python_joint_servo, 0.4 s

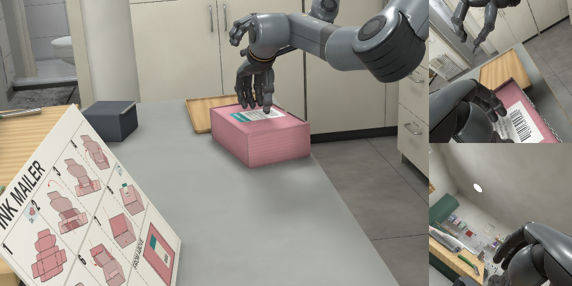R joints 40 95 -94 138 110 65 -42, 470 -257 984, 80 21 -57, 55 13 82, 17, tips 17 30 124, 25 64 124, 6 64 124, -14 64 120. L joints 39 37 -67 113 47 -51 8, 440 -69 883, -4 -4 -100, -33 94 -2, 36, tips 17 -20 123, 26 -72 125, 6 -73 125, -15 -73 121. Torso joints 727. Base. Camera 556 1354 1321, 0 -94 -35, -100 3 -7
right.servo_j([0.698, 1.650, -1.648, 2.405, 1.912, 1.139, -0.736])
right.gripper.move(0.017)
right.move_thumb(0.017, 0.030, 0.124)
right.move_index(0.025, 0.064, 0.124)
right.move_middle(0.006, 0.064, 0.124)
right.move_ring(-0.014, 0.064, 0.120)
left.servo_j([0.674, 0.649, -1.170, 1.971, 0.824, -0.899, 0.131])
left.gripper.move(0.036)
left.move_thumb(0.017, -0.020, 0.123)
left.move_index(0.026, -0.072, 0.125)
left.move_middle(0.006, -0.073, 0.125)
left.move_ring(-0.015, -0.073, 0.121)
torso.move(0.727)
base.move(0.000, 0.000, 0.000)

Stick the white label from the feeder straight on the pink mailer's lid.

right.servo_j([0.698, 1.648, -1.648, 2.402, 1.911, 1.138, -0.734])
right.gripper.move(0.018)
right.move_middle(0.006, 0.063, 0.124)
left.servo_j([0.658, 0.631, -1.187, 1.942, 0.801, -0.878, 0.126])
left.gripper.move(0.033)
left.move_thumb(0.016, -0.021, 0.123)
left.move_index(0.026, -0.072, 0.124)
left.move_middle(0.006, -0.073, 0.124)
